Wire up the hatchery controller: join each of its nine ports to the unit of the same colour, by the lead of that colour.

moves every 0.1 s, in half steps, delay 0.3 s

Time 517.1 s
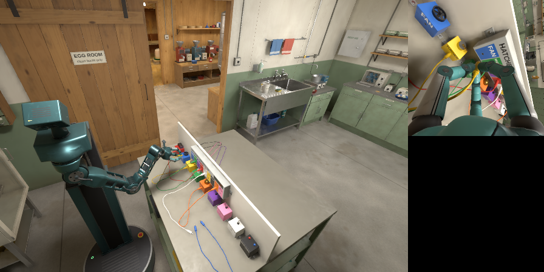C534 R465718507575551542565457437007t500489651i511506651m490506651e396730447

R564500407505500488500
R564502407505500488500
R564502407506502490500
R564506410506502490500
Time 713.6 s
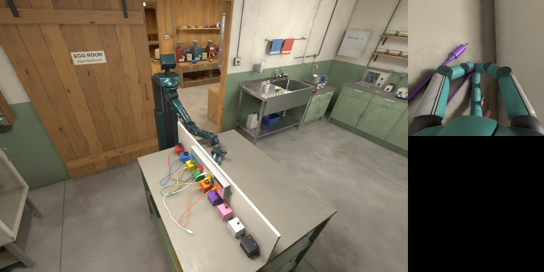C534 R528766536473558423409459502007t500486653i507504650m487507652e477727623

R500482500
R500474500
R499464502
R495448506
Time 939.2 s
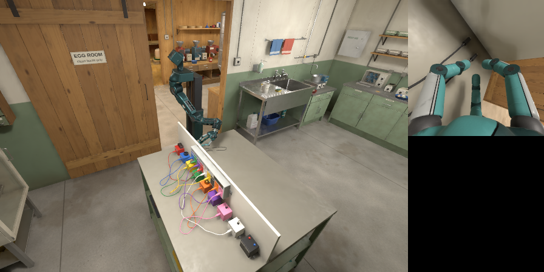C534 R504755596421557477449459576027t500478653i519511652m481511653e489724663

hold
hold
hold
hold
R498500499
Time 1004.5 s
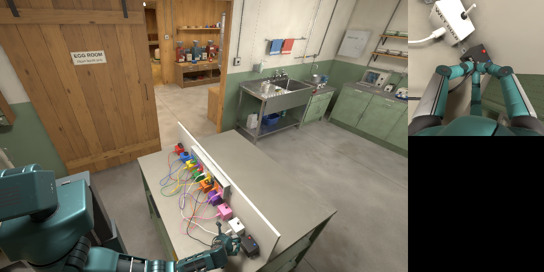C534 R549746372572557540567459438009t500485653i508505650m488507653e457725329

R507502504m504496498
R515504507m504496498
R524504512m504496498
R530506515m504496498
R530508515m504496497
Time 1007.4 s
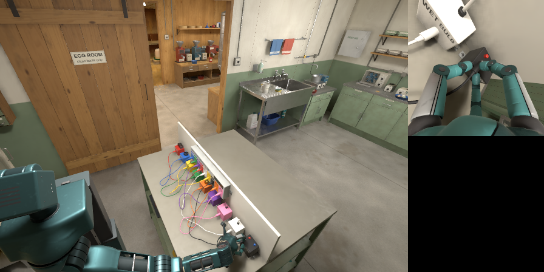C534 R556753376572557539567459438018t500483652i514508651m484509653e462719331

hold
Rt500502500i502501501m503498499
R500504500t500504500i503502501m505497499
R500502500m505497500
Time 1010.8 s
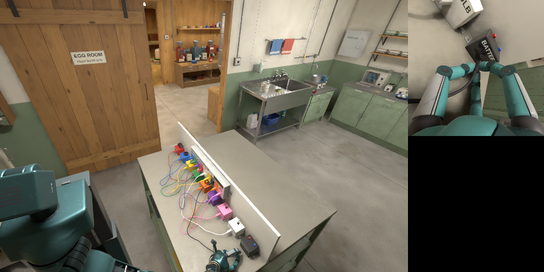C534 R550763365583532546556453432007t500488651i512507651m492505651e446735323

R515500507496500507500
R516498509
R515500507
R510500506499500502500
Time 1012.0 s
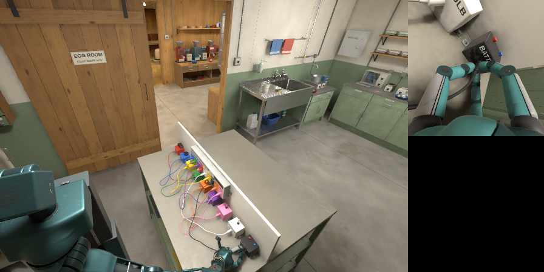C534 R555763368581537545558454433006t500489651i512507651m492505651e453729325

R510502503
R513502506
R513502506
hold
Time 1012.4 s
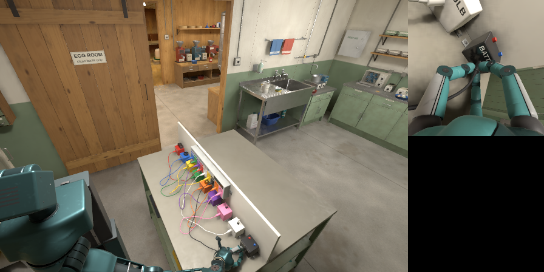C534 R555763368581537545558454433006t500489651i512507650m492505650e453729325

hold
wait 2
R515504505501498496500
R516506506504498493500
R519506506504498493500
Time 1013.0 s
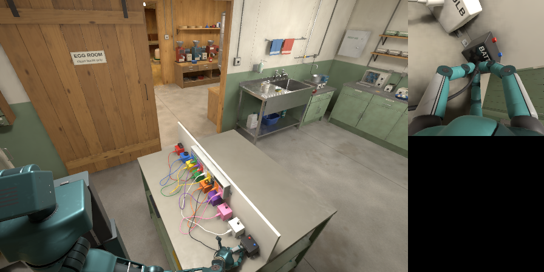C534 R555763369581537545558454433006t500489651i512507650m492505650e453728325

R519504508502498494500
R519502508502496494500
R522502511504496495500
R526502512502498494500
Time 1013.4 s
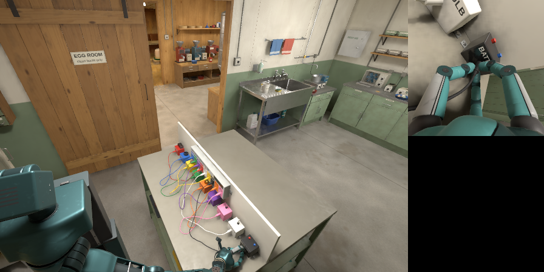C534 R556763369582532548558452434006t500489651i512507650m492505650e455728324

R528502513502500494500
hold
hold
hold
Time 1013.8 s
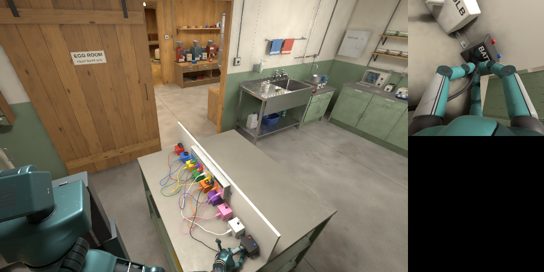C534 R556763369582528551558452434006t500489651i512507650m492505650e456726324

hold
hold
R518500510
R510500506
R505500504
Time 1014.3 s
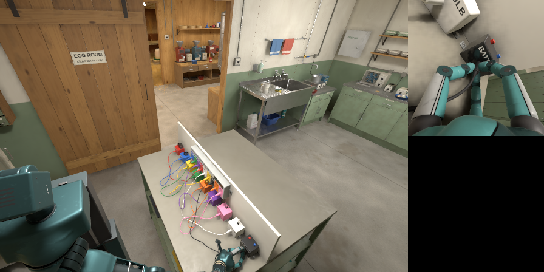C534 R556764369582527551557452434006t500489651i512507650m492504650e456726324

R503500503500500500500t500529480i466480470m534480468
R503500503t500521487i473484480m526485479
Rt500505497i490494495m507496495
R502500504t500492502i504502502m492505502
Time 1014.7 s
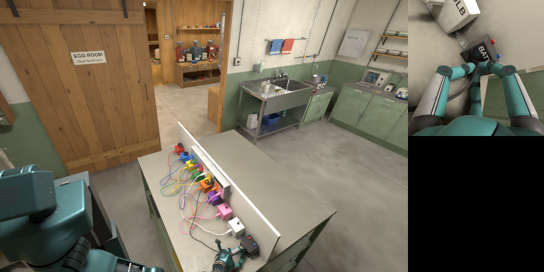C534 R556764369582527551557452434006t500489651i512507650m492504650e454728323

Rt500491502i506503502m490506502
Rt500491501i506504502m490506502
Rt500496500m494503501
Ri501501501m499501501
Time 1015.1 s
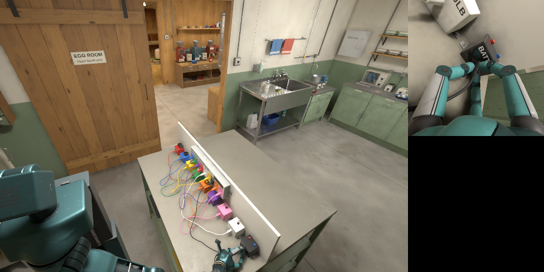C534 R556763369582527551557452434013t500485652i514508651m489507651e454728324

Rt500501500
hold
hold
Ri499500499
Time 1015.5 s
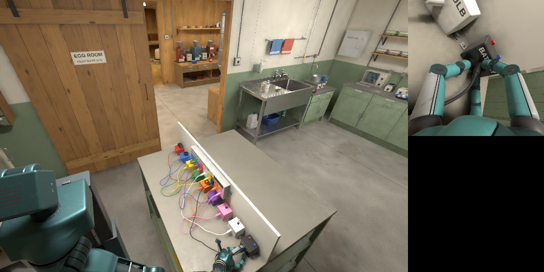C534 R556764369582527551557452434026t500479652i519511653m481511653e454728324

hold
R498498499
R494494495
R487490491
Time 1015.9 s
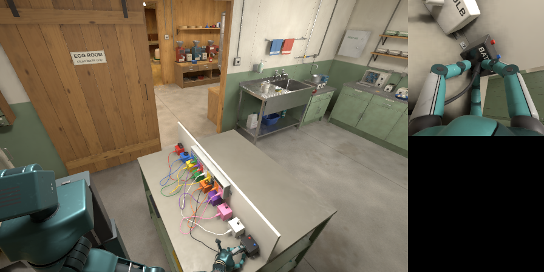C534 R556764369582527551557452434024t500480652i518510652m482510653e454728324

R478484486
R467478480
R455474472
R448472469
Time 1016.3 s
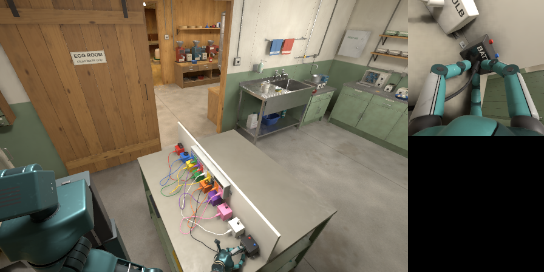C534 R554762367582527551557452434024t500480652i517510652m482510653e451731323

R444470468497500503500
R442466469495500509500
R444460470491502516500
R444456473489504522500
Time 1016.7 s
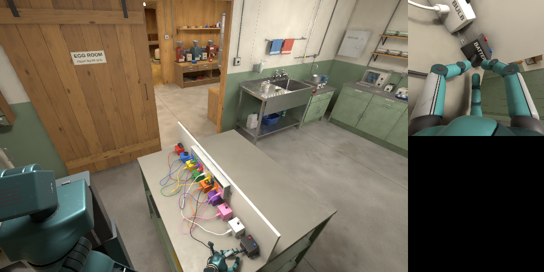C534 R545757362582528550557452434024t500480652i517510652m482510653e443737320

R444454476487506528500
R443450483488506529500
R442448503494508526500
R440448527503510521500t500497500i503502500m498501499
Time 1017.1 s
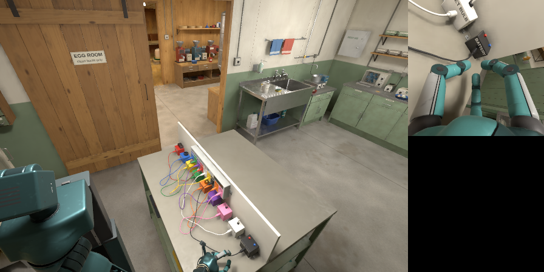C534 R531747355577544545563456436024t500480652i517510652m482510653e437741319

R439448550513512516500t500491500i508504500m493504499
R437446565521516513500t500486500i512507500m488507499
R436446575525518511500t500484500i515508500m485509500
R435446576525518511500t500483500i516509500m484509500
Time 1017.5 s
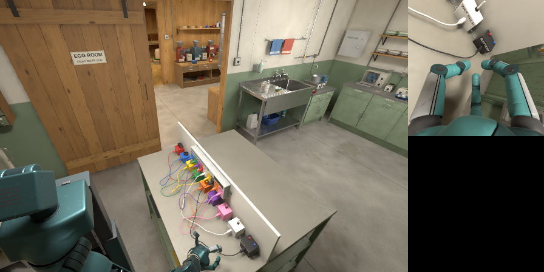C534 R518737359573556540564466431030t500476652i520512652m480511652e437741321

R435446576526516509500t500483500i516509500m484509500
R438448576526516509500t500486500i513507500m487508500
R438448576526516509500
R435446576525518511500
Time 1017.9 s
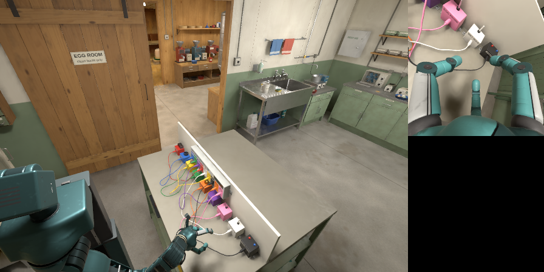C534 R504725374574555540556484418072t500455652i538522652m462522652e432743328

R435446576525518511500
R435446576525518508500
R436446575525516508500
R435446576526516509500
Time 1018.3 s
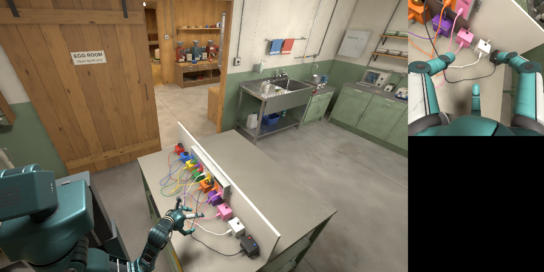C534 R492715389575553540546502411089t500447652i545526652m454526652e429743334

R438448573525516508500
R440450570522516508500
R452460556518514507500
R465472541513510506500
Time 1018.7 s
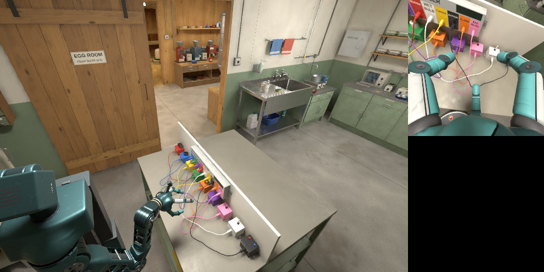C534 R477702406576551540532523408089t500447652i546526652m454527652e424740351

R482484521509504502500
hold
hold
hold
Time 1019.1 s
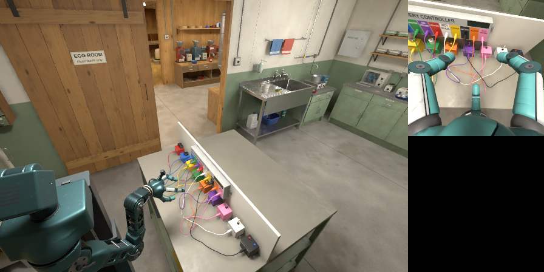C534 R469696416577550539524534409089t500447652i546526652m454527652e420736361

hold
hold
hold
hold
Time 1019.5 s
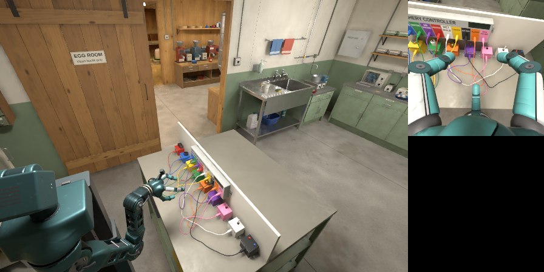C534 R469696416577550540525534409089t500447652i546526652m454527652e420737361

hold
hold
hold
hold
